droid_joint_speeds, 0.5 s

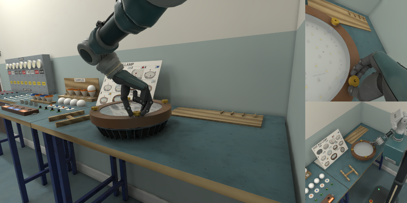R joints 36 64 -81 132 12 -94 119, 357 -241 102, 0 0 -100, 72 -70 0, 21, tips 14 28 125, 24 64 126, 6 64 125, -10 43 56, -22 42 50. Torso joints 821. Base. Camera -85 -577 249, 83 51 -21, 52 -85 -5

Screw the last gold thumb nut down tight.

[0.10, 0.57, -0.15, -0.12, -0.01, 1.79, -1.60, 0.66, 0.001, -0.012, 0.000, 0.000, 0.014, 0.000, 0.000, 0.015, 0.000, 0.001, -0.001, 0.009, -0.001, -0.002, 0.009, 0.000, 0.000, 0.000, 0.000]
